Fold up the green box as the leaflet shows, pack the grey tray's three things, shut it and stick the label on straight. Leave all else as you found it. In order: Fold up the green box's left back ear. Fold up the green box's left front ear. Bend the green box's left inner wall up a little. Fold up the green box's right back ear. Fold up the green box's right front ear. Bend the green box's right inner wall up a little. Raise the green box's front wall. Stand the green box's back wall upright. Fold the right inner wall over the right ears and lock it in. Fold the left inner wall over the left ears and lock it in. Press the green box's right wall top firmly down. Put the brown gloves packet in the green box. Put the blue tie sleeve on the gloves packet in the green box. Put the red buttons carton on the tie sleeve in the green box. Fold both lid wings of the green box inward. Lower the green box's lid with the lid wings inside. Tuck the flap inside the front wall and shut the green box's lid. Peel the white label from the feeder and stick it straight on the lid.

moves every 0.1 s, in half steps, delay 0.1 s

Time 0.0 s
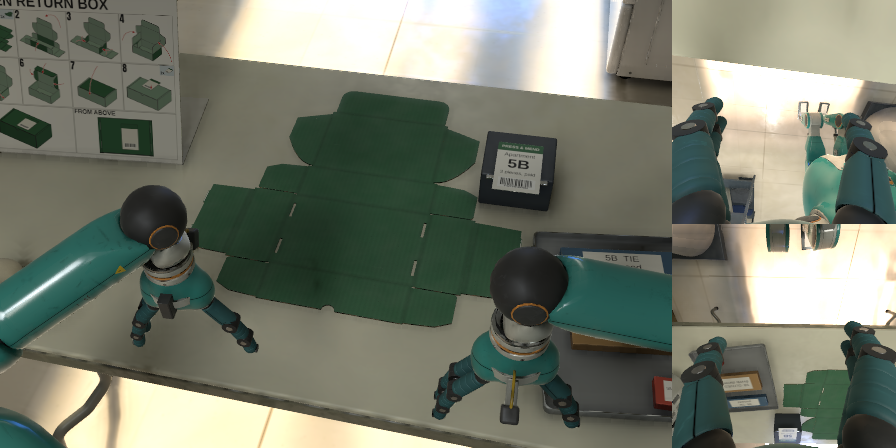C549 R536715362499600500402499517126t500425646i512574647m488574647e607676347 L441724397501600500598499482126t500575645i512426647m488426647e383692359

hold
R500496500 L500496500
R500486500e497506514 L500486500e500496504
R499472497e494504522 L501472498e502488505
R498462499e492494518 L501462498e502480505
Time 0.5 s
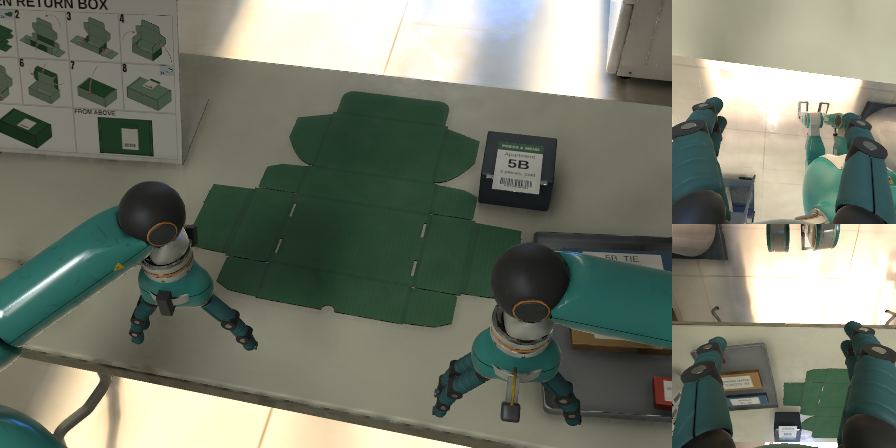C549 R536712362499600501402499517126t500425646i512574647m488574647e607677348 L441721397501600500598499483126t500575645i512426647m488426647e383691359

R500454500501500498500e488486516 L499452497e505478507
R500456500e491482511 L498456499502500501500e503474506
R500460500e494478506 L499460502e503472504
R500464500500500500500e495476504 L502464501e503472502
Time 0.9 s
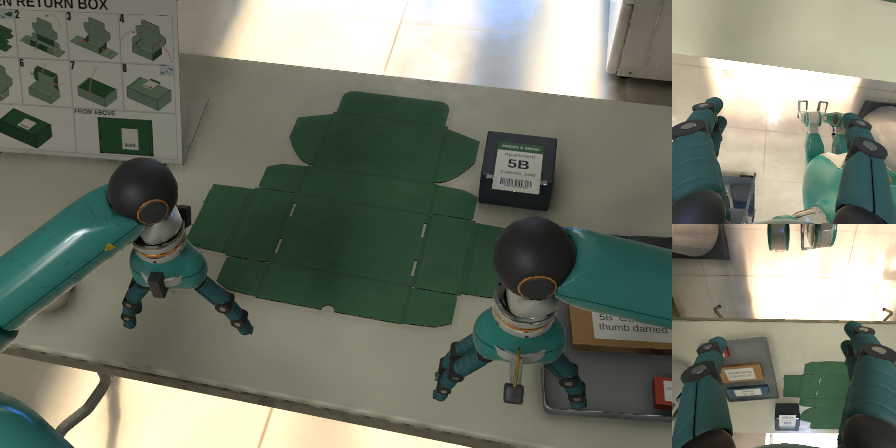C549 R536702362500600501401500517126t500425646i512574647m488574647e605674351 L441711397500600501598500482126t500575645i512426647m488426647e384686360

R500464500e495476504 L500464500e503472504
R500462500e496472503 L500460500e502470501
R500460500e495470502 L500460500e503468502
R500462500e495472502 L500464500e502470501
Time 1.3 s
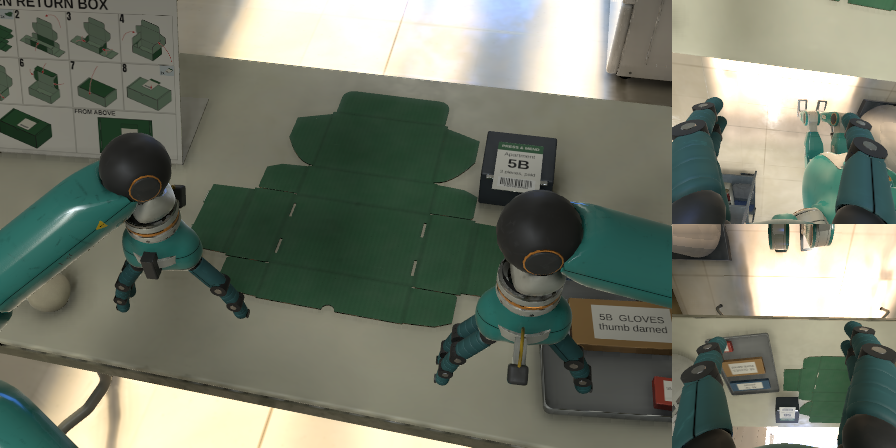C549 R536694362500600501402499517126t500425646i512574647m488574647e603668352 L441702397500600501598500482126t500575645i512426647m488426647e384679361

R500462500e495472502 L500464500e503472502
R500466500e496474500 L500464500e503474504
R500466500e495474502 L500464500e503474504
R500462500e495472502 L502464501e502468501
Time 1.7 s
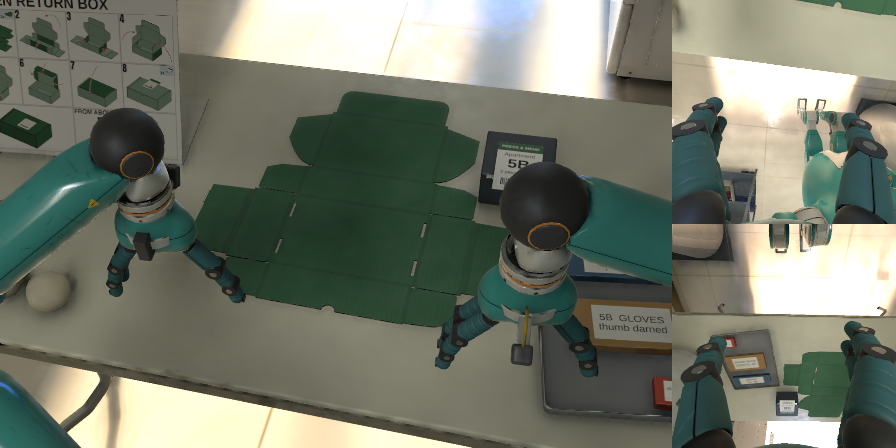C549 R536685362500600501402499517126t500425646i512574647m488574647e602662352 L441694397500600501598500482126t500575645i512426647m488426647e385673362

R500462500e496470500 L502462501e501464498
R500462500e496472500 L500462500e502462497
R499468502e496474500 L499468502498500499500e500466496
R499480502e501476498 L499480502e498470495
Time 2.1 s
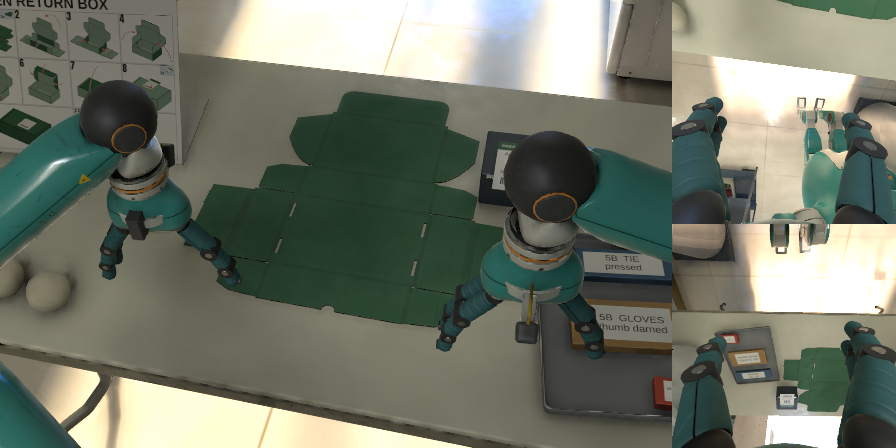C549 R536677362499600501402499517126t500425646i512574647m488574647e601656352 L441686397500600501598500482126t500575645i512426647m488426647e386665362

R501492503e504486497 Le497482496
L502500501
R500502500
R500498500500500500500
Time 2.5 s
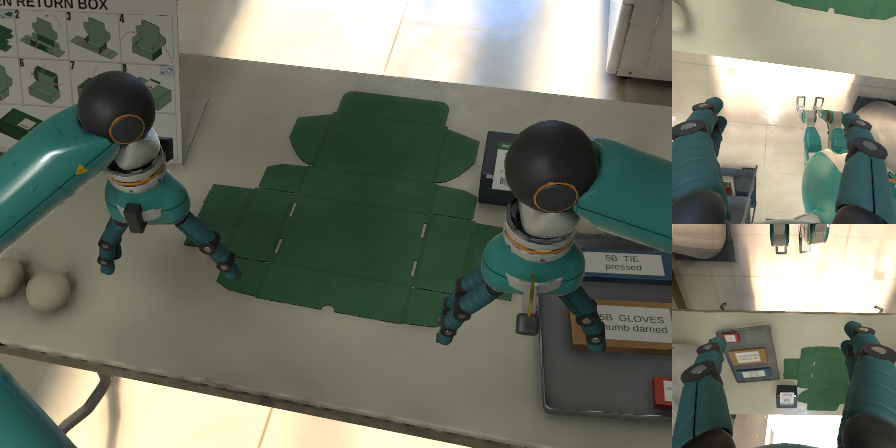C549 R536676362499600501401499517126t500425646i512574647m488574647e602653352 L441685397501600500598499482126t500575645i512426647m488426647e385661361

hold
hold
B501502500
B502505499
B504509498
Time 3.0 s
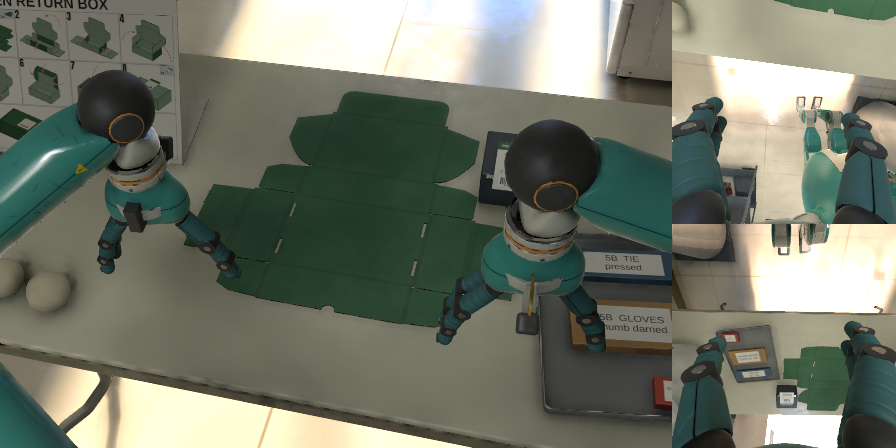C549 R536675363499600501401499517126t500425646i512574647m488574647e601653352 L441684397501600501598499482126t500575645i512426647m488426647e385661361

B507514498
B509518498
B511521497
B512524496
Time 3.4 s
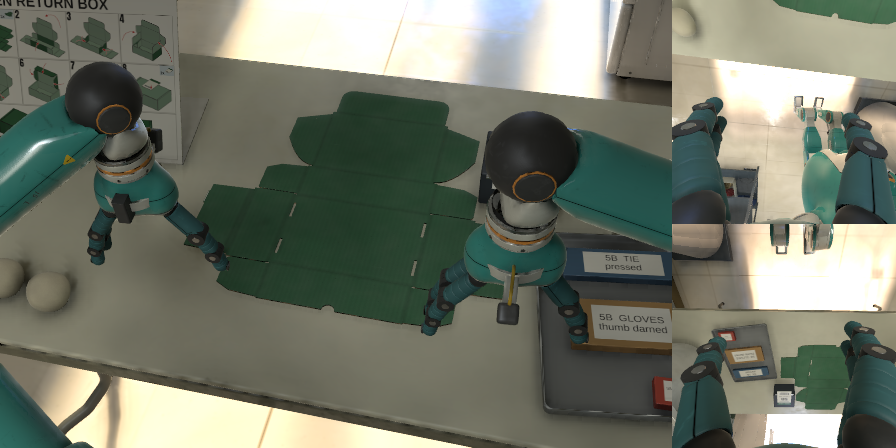C549 R531675366499600501402499518126t500425646i512574647m488574647e597653355 L437684401501600501598499482126t500575645i512426647m488426647e381661366

B513528495
B515530495
B516532495
B517534495
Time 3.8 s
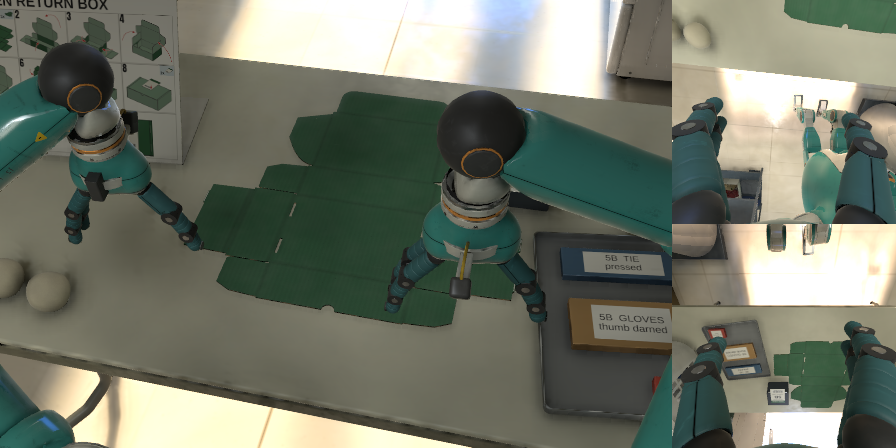C549 R521675373499600501402499519126t500425646i512574647m488574647e587653362 L428684410501600501598499480126t500575645i512426647m488426647e371661375

B518536494
B518537494
B518537494
B518537495
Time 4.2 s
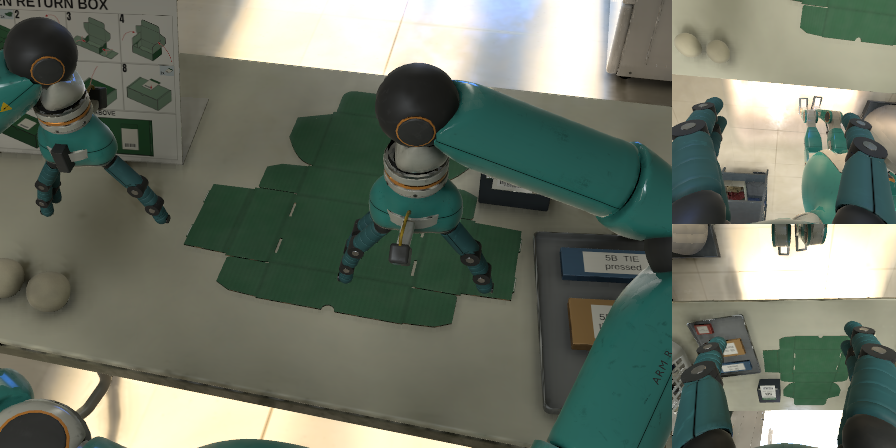C549 R509675384499600501402499521126t500425646i512574647m488574647e574653371 L416684422501600501598499479126t500575645i512426647m488426647e359661388

L500500500 B518536495
B517535494
B517534494
B516532495
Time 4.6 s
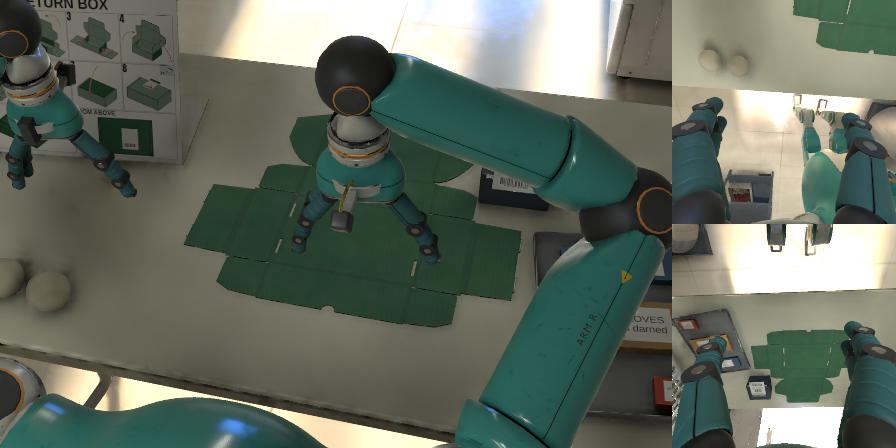C549 R496675395500600501403499523126t500425646i512574647m488574647e561653380 L404685434501600500597499477126t500575645i512426647m488426647e346661401

B514529496
R501500498 B513527496
B512524496
B510520497
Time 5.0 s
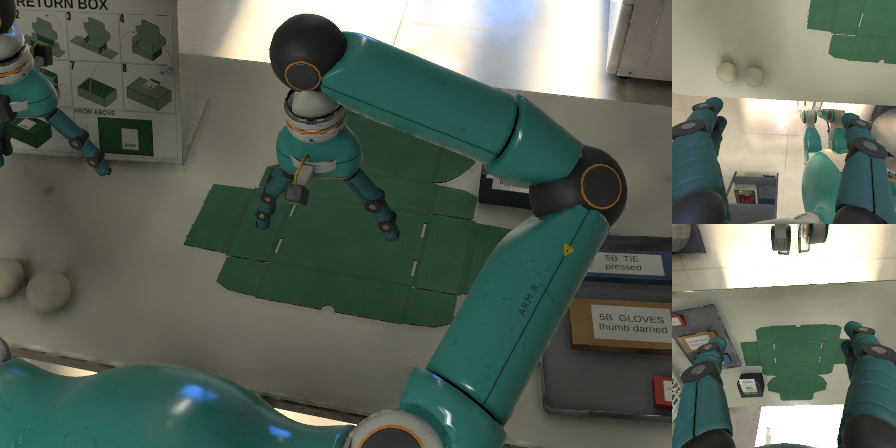C549 R486675403500600501403499524126t500425646i512574647m488574647e551653388 L394685445501600500597499476126t500575645i512426647m488426647e336661412

B508516497
B506512498
B504508499
B502504499
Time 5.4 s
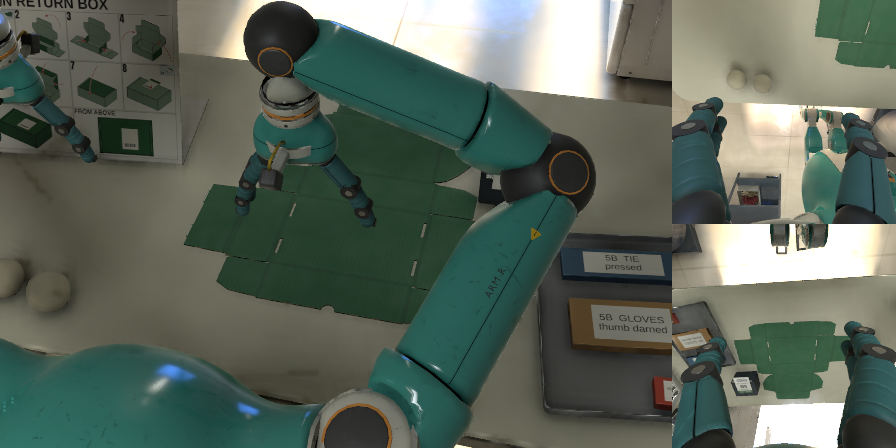C549 R480675409500600501403499525126t500425646i512574647m488574647e545653393 L389685451501600500597499475126t500575645i512426647m488426647e330661419

hold
hold
hold
hold
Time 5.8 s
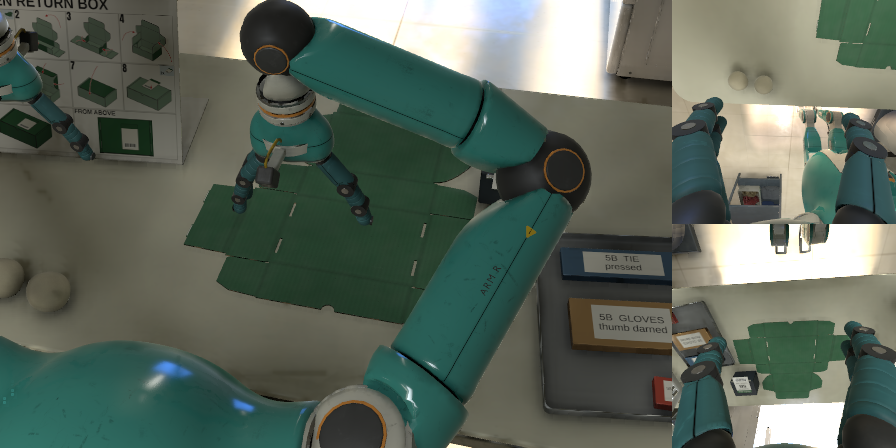C549 R480675409500600501403499525126t500425646i512574647m488574647e545653393 L388684451501600500597499475126t500575645i512426647m488426647e330661420

hold
hold
L504502497499500497500
L510504494496502495500
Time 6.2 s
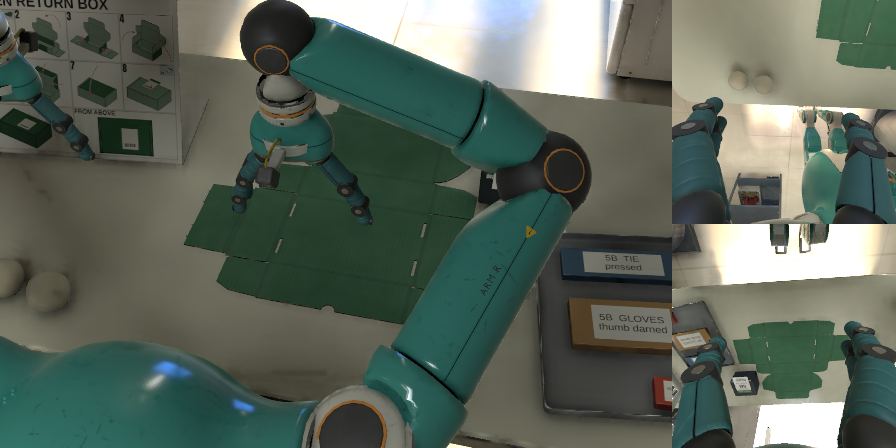C549 R480675409500600501403499525126t500425646i512574647m488574647e545653393 L388684451501600500597499475126t500575645i512426647m488426647e330661420

L517506494495504493500
L524508490494506490500
L529510484492506486500e497498496
L538510482487506481500e497496496
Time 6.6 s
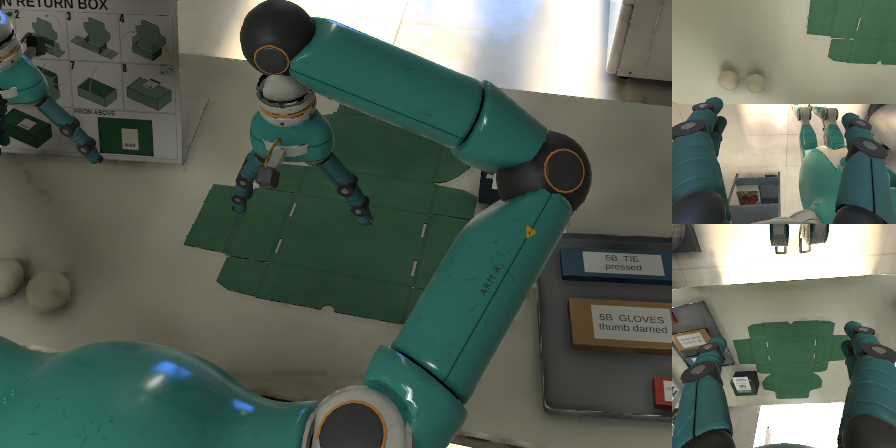C549 R480675409500600501403499525126t500425646i512574647m488574647e545653393 L392686450506600497596493472126t500575645i512426647m488426647e330662420

L542508478487506479500e497502498
L549508475484506475500e497502498
L553506470482506471500e498504499
L558500466479504468500e498504499
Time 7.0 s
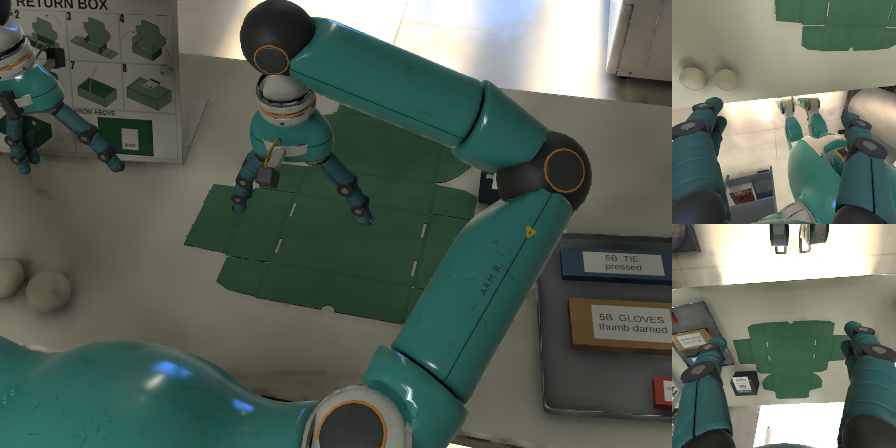C549 R480675409500600501403499525126t500425646i512574647m488574647e545652393 L402688444521597486592475469126t500575645i512426647m488426647e330662420

L562496464477502467500e496500495
L566488464475500463500e496498495
L568482465471498461500e497504498
L568474469468492459500e495506497
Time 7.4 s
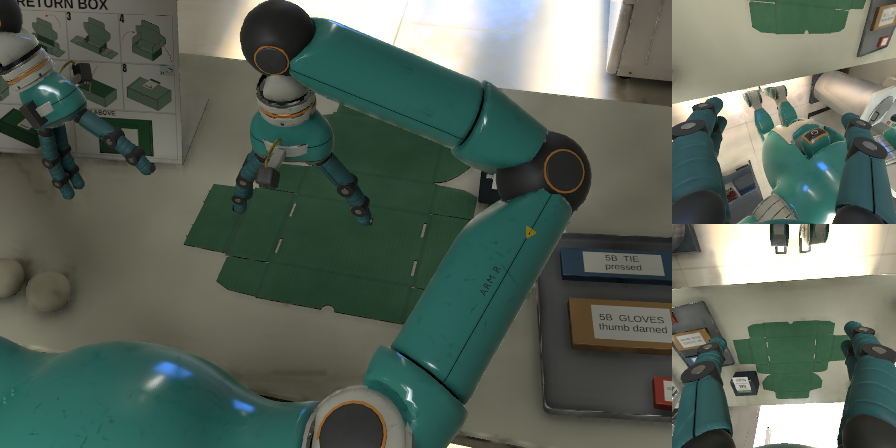C549 R480675409500600501403499525126t500425646i512574647m488574647e544653394 L416686436544585470581448474126t500575645i512426647m488426647e329662419

L567466476466488458500e493508496
L566458484464482457500e494502494
L564452497462476458500e492502493
L560448511459470459500e495508497
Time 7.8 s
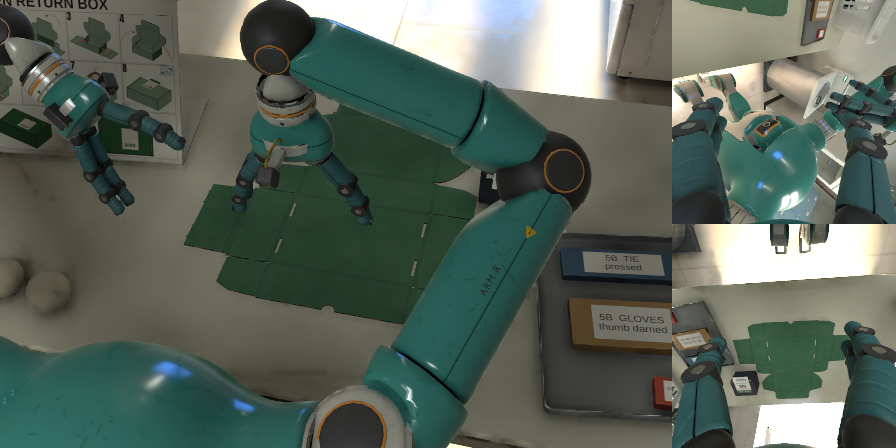C549 R480675409500600501403499525126t500425646i512574647m488574647e544653394 L432679431570557457562422497126t500575645i512426647m488426647e328663419

L555450529455466461500e495506497
L547454547452460464500e495508497
L537460565449454469500e492504493
L528474580445450476500e493508496
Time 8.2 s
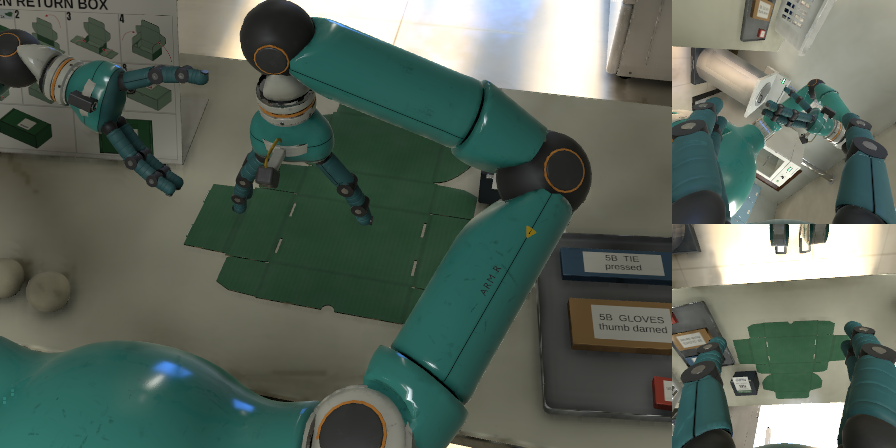C549 R480675409500600501403499525126t500425646i512574647m488574647e544653393 L445666437592519466532413537126t500575645i512426647m488426647e328664419

L519486589440450480500e497504498
L509500590435452484500e498504499
L503512584431456489500e499510502
L500520573427462491500e501506503
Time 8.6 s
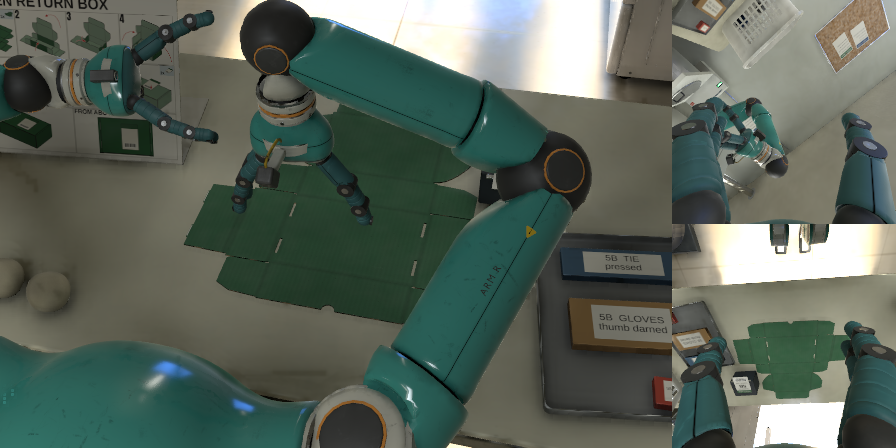C549 R480675409500600501403499525126t500425646i512574647m488574647e544653394 L449662457600496499498438578126t500575645i512426647m488426647e327665418

L501520560425470490500e504502505
L504522546422476488500e507506508
L509520533420482487500e508510511
L512516523419486484500e508506511
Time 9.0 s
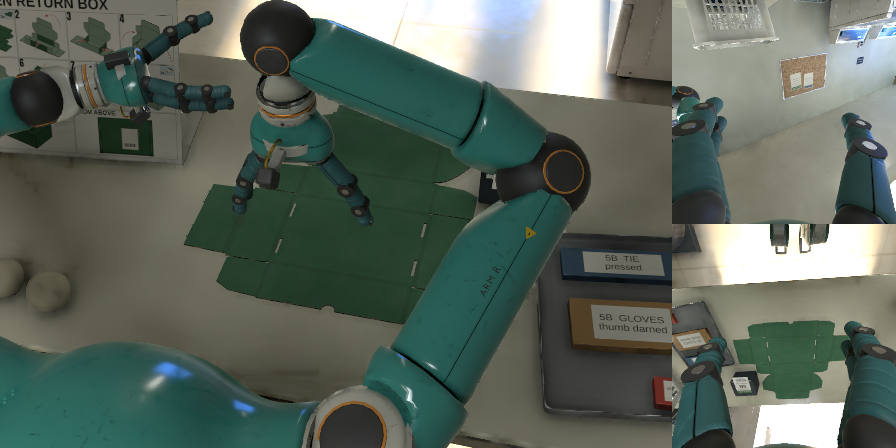C549 R480676409500600501403499525126t500425646i512574647m488574647e544653394 L450667471596496526474492596126t500575645i512426647m488426647e328667420

L516518516418488483500
L519520511418490486500
L522532510416490494500
L525546505419490505500
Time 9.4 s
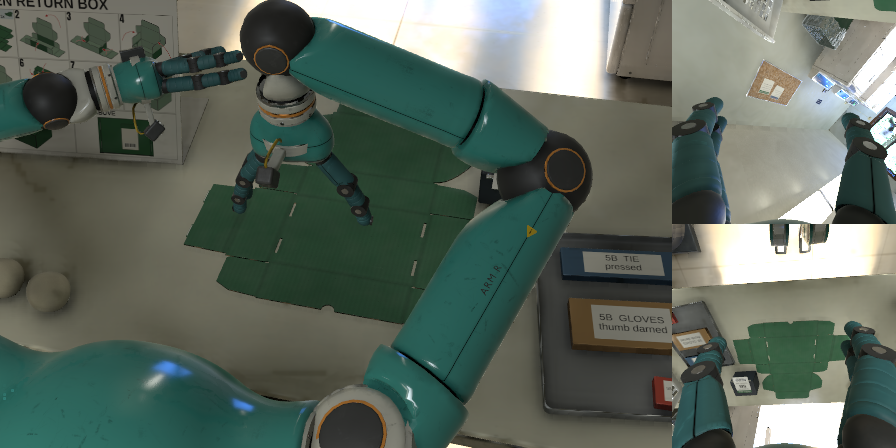C549 R480675409499600501403499525126t500425646i512574647m488574647e545652393 L453672475594504535468553579126t500575645i512426647m488426647e331669423

L523562497431490521500
L514568492446492534500
L502566488461496540500
L493562484471498543500
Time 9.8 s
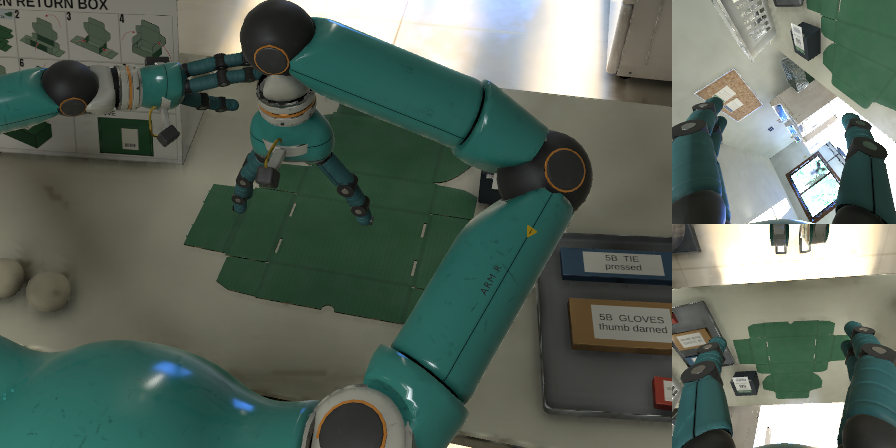C549 R480675409500600501403499525126t500425646i512574647m488574647e545652393 L457685475588535532454580539126t500575645i512426647m488426647e337667428

L486556485479500546500
L478548486483502546500
L472540484487504543500
L468534484488504542500
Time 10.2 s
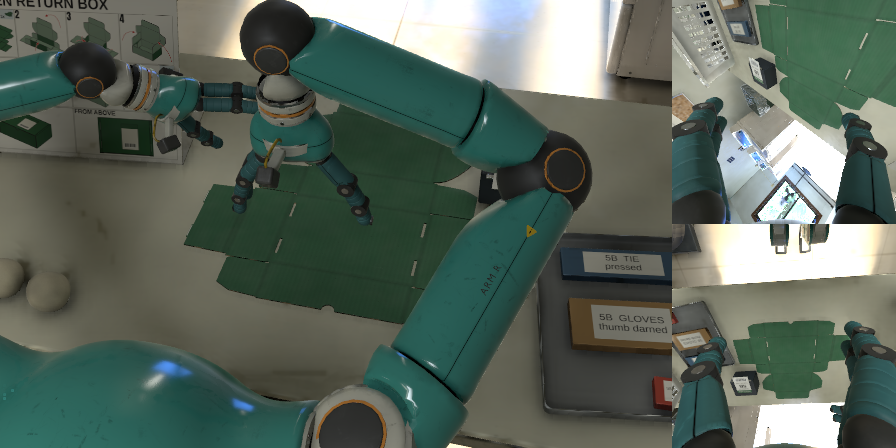C549 R480675409500600501403499525126t500425646i512574647m488574647e545652393 L454699471571567523429566525126t500575645i512426647m488426647e343665431

L466528483488504542500
L464520482489504540500
L464514482490504538500
L464508482492502535500
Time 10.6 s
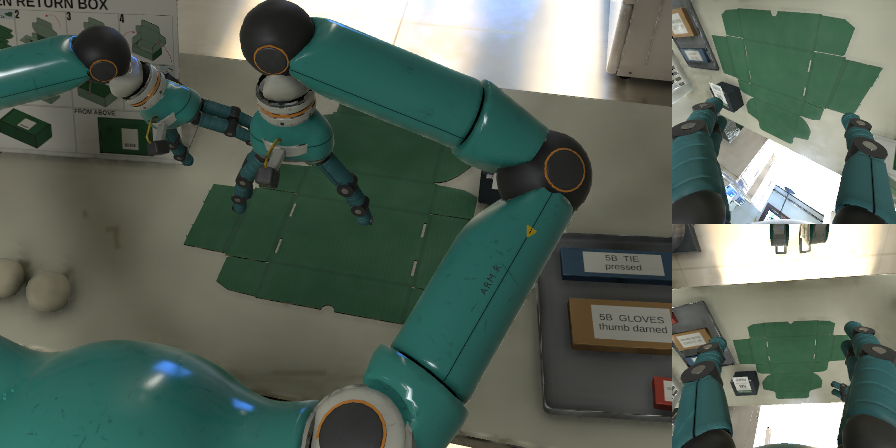C549 R480675409500600501403499525126t500425646i512574647m488574647e545652393 L446705467547587514413544523126t500575645i512426647m488426647e348661433

L464506482491502532500
L466502483492504530500
L469496485491504527500
L471494486492504526500
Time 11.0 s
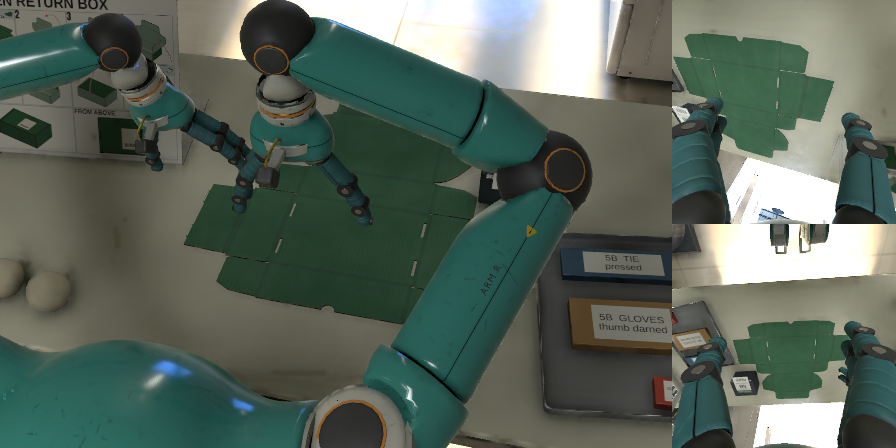C549 R480675409500600501403499525126t500425646i512574647m488574647e545652393 L438707463525597508405523523126t500575645i512426647m488426647e353658434

L475494488494502522500
L476494489495502518500
L480494491496502516500
L483494493497502514500
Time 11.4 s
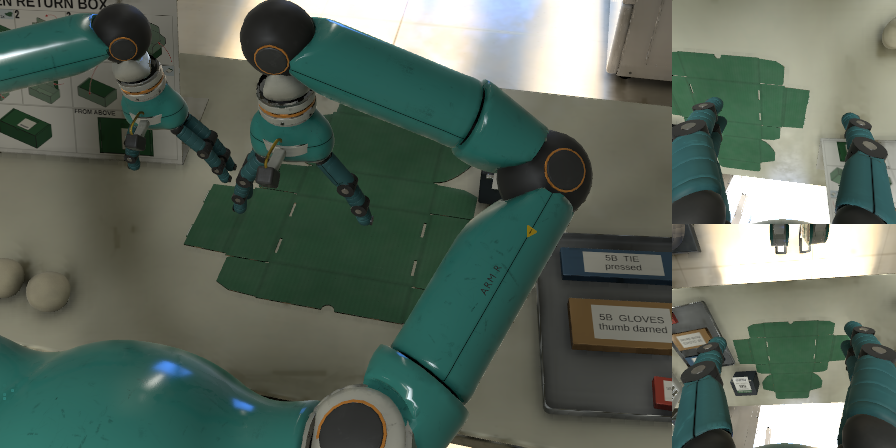C549 R480675409500600501403499525126t500425646i512574647m488574647e545652393 L431706460509600502403508524126t500575645i512426647m488426647e356656435

L489494496497502510500
L493496496499500506500
L495498497500500504500
L498500499
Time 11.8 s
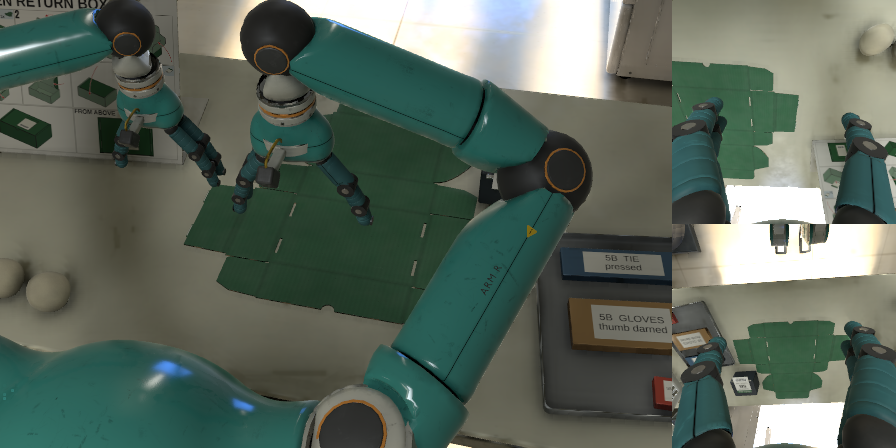C549 R480675409500600501403499525126t500425646i512574647m488574647e545652393 L428704459501600500403501525126t500575645i512426647m488426647e357654435

hold
hold
R524528527e524504481
R549556555e543506464
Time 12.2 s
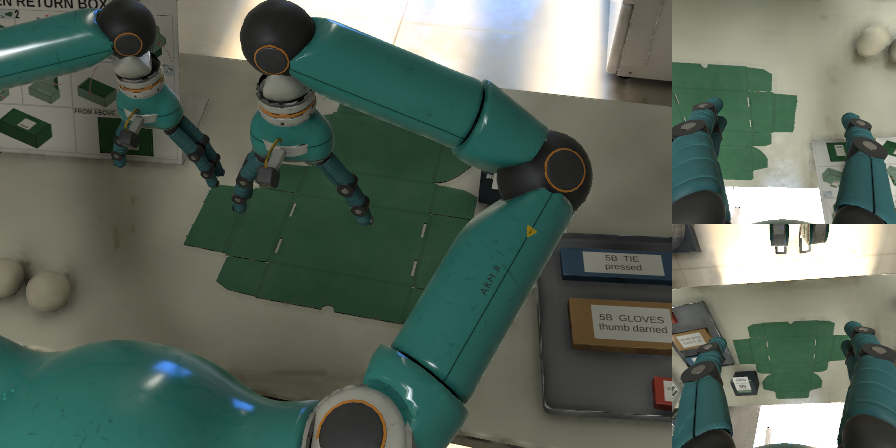C549 R480676410499600501403499525126t500425646i512574647m488574647e545652393 L428704458500600500403500525126t500575645i512426647m488426647e358654435

R561566567e543502460
R559564566500500500500e532500468
R558564565e525514480
R558566565500500500500e519532495
